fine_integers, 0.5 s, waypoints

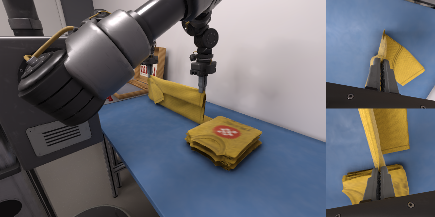R 587 -157 178, 0 0 -100, 100 -5 0, 3. L 611 278 178, 0 0 -100, 100 -6 0, 4. Base. Camera 32 -565 382, 58 71 -40, 77 -64 -2
58738,-15712,17847,22767,21594,-29,334,61148,27799,17760,-22882,-21518,9,371,0,0,0

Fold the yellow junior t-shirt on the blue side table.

56723,-15636,16503,22672,21501,320,49,59213,27966,16517,-23005,-21636,-284,0,-1,0,0
